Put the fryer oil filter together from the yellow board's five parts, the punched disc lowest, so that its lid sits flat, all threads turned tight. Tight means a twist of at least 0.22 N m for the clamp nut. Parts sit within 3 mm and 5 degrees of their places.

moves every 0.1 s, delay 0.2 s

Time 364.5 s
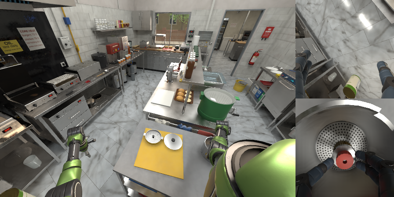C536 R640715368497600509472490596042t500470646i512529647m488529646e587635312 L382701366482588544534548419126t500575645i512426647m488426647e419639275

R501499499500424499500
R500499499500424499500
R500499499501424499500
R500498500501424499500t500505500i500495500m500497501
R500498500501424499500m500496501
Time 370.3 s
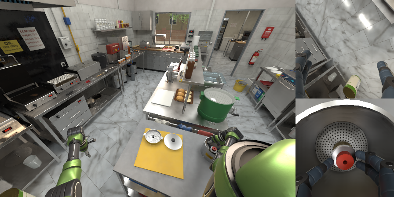C536 R640716368510600498596490475042t500469646i512529647m488529646e593636306 L382701366482588544534548419126t500575645i512426647m488426647e419639275

R498497497499425501500
R499498497499424500500
R499497496499424500500
R499497496499424500500
R500498497499425500500
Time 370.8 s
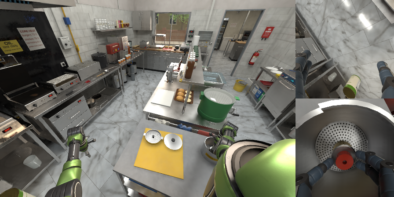C536 R640716368507600507570490571042t500469646i512529647m488529646e596625316 L382701366482588544534548419126t500575645i512426647m488426647e419639275

R500498498499425500500
R501499498499425499500
R500499498499425499500
R501499498500425499500
R500498499500425499500
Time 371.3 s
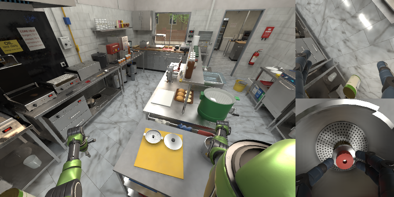C536 R640716368497600509475490596042t500469646i512529647m488529646e586636312 L382701366482588544534548419126t500575645i512426647m488426647e419639275

R500498499500425499500
R500498499500425499500
R500499499500425499500
R500499500501425499500t500509500i500491500m500492500
R500499500501425499500t500503499i500497499m500498500
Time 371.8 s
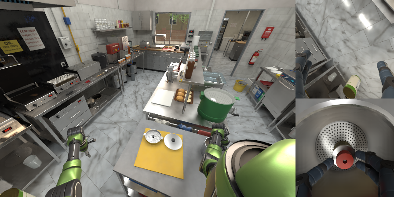C536 R640716368490599502404490527042t500469646i512529647m488529646e578647301 L382701366482588544534548419126t500575645i512426647m488426647e419639275

R500498500502437499500t500512497i500491498m500491498
R501499500502459498500t500501500i500495500m500495500
Rt500499501
Rt500502500i500499500m500499500
R500500498500510500500t500513495i500491496m500491497
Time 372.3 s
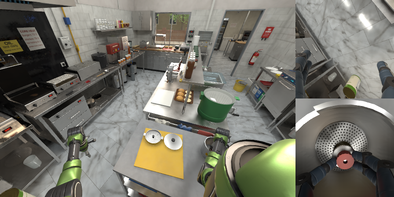C536 R641716368493600495416491446028t500476645i512522646m488522646e575652294 L382701366482588544534548419126t500575645i512426647m488426647e419639276

R500500498500530501500t500523490i500483493m500484494
R500500497500549501500t500524489i500481493m500482493
R500499497500561500500i500481493m500481493
R499499497500565499500
R499499496500567499500
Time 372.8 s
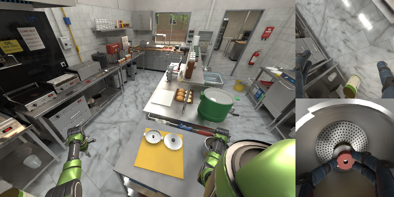C536 R641716368491600498404490473024t500480644i512521646m488520646e576650297 L382701366481588544534548419126t500575645i512426647m488426647e419639275

R499498497500567499500
R499498497499567500500
R498498497499567500500
R498498497499567500500
R498498497499556500500
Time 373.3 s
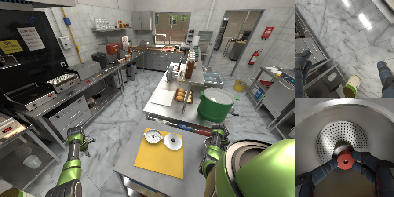C536 R641716368493600506420490559024t500480644i512520646m488520646e581643307 L382701366482588544534548419126t500575645i512426647m488426647e419639275

R498498497499537500500
R499498498
Rt500522491i500484494m500478492
hold
hold
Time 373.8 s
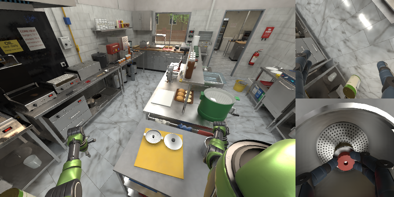C536 R640716367498600508465492593023t500480644i512518645m488522646e586637312 L382702366482588544534548419126t500575645i512426647m488426647e420639276

Rt500517494i500489496m500483494
Rt500506498i500496499m500494498
R502497500t500499500i500501500m500501500
R502497500500499500500t500498500i500502500m500502500
R502498500499489499500t500497500i500502500m500502500
R501499500497476499500t500501501i500498500m500497500
R500499499497466499500t500511497i500490497m500490497
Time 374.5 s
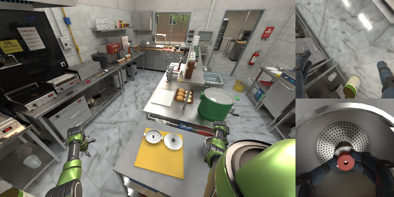C536 R641716367497600508466492594029t500477644i512522646m488524646e586636312 L382701366482588544534548419126t500575645i512426647m488426647e420639275

R500499499498463499500t500513496i500488497m500488497
R499499498499472499500t500509497i500490497m500493498
R499499498t500510497i500488497m500492498
R499499498500493500500t500513496i500485496m500491498
Rt500515495i500484495m500489497
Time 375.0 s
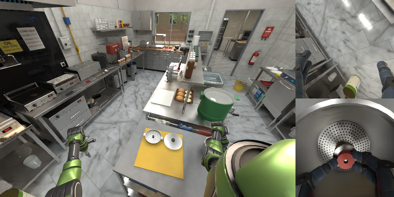C536 R641716367496600504432495573025t500479644i512522646m488520646e582641309 L382701366482588544534548419126t500575645i512426647m488426647e419639275

R499500498t500518493i500482494m500487496
R499500498500501500500t500520491i500480492m500485494
R499500498500507500500t500521491i500479492m500484494
R498499498500514500500
R498499498500521500500
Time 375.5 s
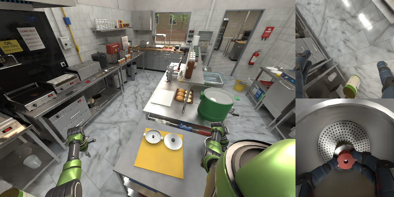C536 R641716368496600504430495571023t500480643i512521646m488520646e582641309 L382701366482588544534548419126t500575645i512426647m488426647e419639275

R498499498500525500500
R498499498500528500500
R499499498500528499500
R499499498500521499500
R501499499500513499500i500483494m500481493
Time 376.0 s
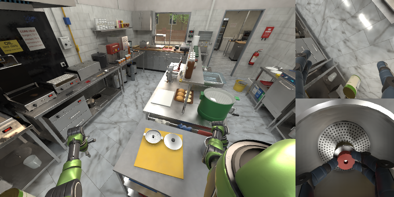C536 R640716367497600504453495588024t500479644i512519646m488522646e585636313 L382701366482588544534548419126t500575645i512426647m488426647e419639276

hold
hold
hold
hold
Rt500511496i500493497m500490497
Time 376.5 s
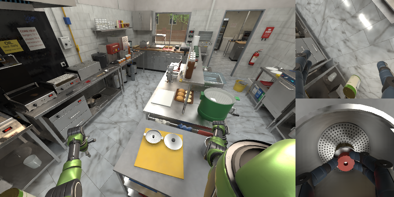C536 R640716367498600505466495594023t500480644i512517645m488522646e587634314 L382701366482588544534548419126t500575645i512426647m488426647e420639276

R502498500t500499500i500499500m500499500
Rt500498500i500501500m500501500
Rt500497500i500502500m500502500
R503498499t500497500i500504500m500503500
R502497499501497500500t500495500i500508500m500505500
R501497498502483501500t500495501i500509500m500503500
R500495498504469502500i500508500m500502500
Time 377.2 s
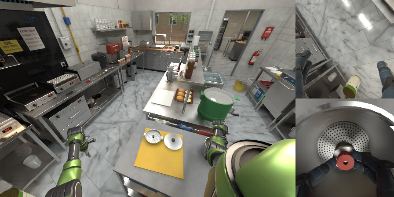C536 R640716367499600505467495594033t500474644i512523646m488526646e587634314 L382701366482588544534548419126t500575645i512426647m488426647e419639275

R500487498503470502500t500498501i500503500
R499477498502480501500i500500501
R498460499501491500500t500499501
R492448501500495499500t500503501i500497501m500497501
R477447507500490499500t500504500i500495500m500496500
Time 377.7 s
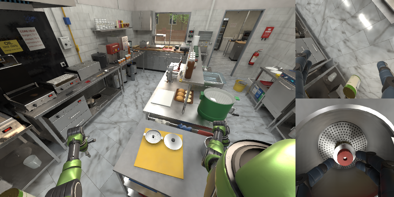C536 R640710367495600507440491580041t500471645i512529647m488528646e582641308 L382701366482588544534548419126t500575645i512426647m488426647e419639275

R459457512500484499500t500505500i500495500m500496500
R443473517500477499500t500504499i500496499
R434486520500474499500t500511497i500492498m500492498
R429496521500472499500t500503499i500497499m500498499
R429501522500472499500t500507498i500494499m500494499
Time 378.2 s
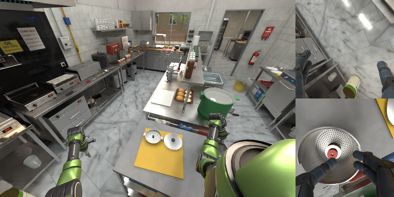C536 R625695373495600506424492564028t500478644i512522646m488523646e572647305 L382701366481588544534548419126t500575645i512426647m488426647e419639275

R429504521500472499500t500495502i500503501m500502501
R430506521500471499500
R430508521500471499500
R430510521500471499500
R429511521500472499500
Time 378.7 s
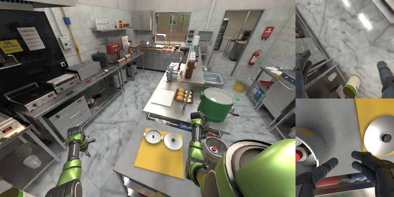C536 R598697382495600503405494530028t500477645i512522646m488522646e559652303 L382701366481588544534548419126t500575645i512426647m488426647e420639275

R429513521500472499500
R430513521501472499500
R431513521501472499500
R431513520501471499500
R430513520500471499500
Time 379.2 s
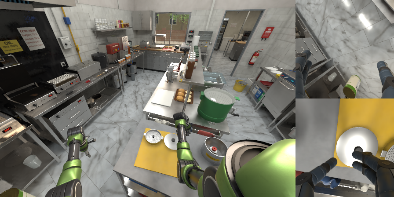C536 R570702391496600501400496491029t500476646i512523646m488522646e549653302 L382701366482588544534548419126t500575645i512426647m488426647e420639275

R430513520500471498500
R430513521501472499500
R430513521501472499500
R431514521501472499500
R433512520501473499500
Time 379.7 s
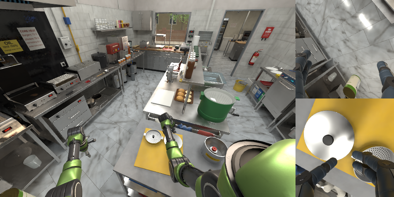C536 R542708400498600500412499453029t500476646i512523646m488522646e540651306 L382701366482588544534548419126t500575645i512426647m488426647e420639275

R437512518500474499500
R447509515500478499500
R458507512500483500500
R474504507501489500500
hold
